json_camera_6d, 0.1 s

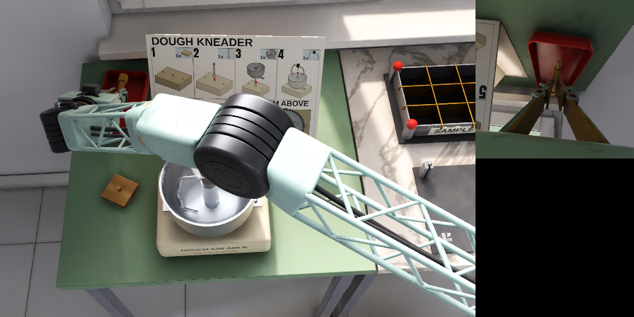R -320 -166 1393, 9 -31 95, -100 -8 6, 14. Base. Camera 1206, -2 -48 -88
{"arm": {"position": [-0.320, -0.166, 1.393], "rotation": [-0.052, 0.949, 0.311, -0.995, -0.076, 0.065], "gripper": 0.014}, "base": [0.000, 0.000, 0.000]}

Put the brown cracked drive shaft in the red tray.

{"arm": {"position": [-0.320, -0.154, 1.416], "rotation": [-0.050, 0.948, 0.315, -0.995, -0.074, 0.063], "gripper": 0.000}, "base": [0.000, 0.000, 0.000]}
